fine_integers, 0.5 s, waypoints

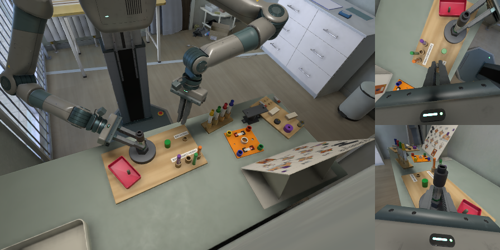R 522 -66 93, 50 77 -41, 84 -54 0, 25. L 527 107 189, 14 -19 -97, -81 -58 0, 10. Base. Camera 992 -122 847, -53 29 -80, 39 92 8
52169,-6641,9258,-19973,-10817,-12934,2524,52662,10743,18855,26865,-13815,3178,967,0,0,0

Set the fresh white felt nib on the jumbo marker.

52174,-6647,9275,-19968,-10816,-12942,0,52433,604,24143,27520,-12681,3246,640,-4,3,-1
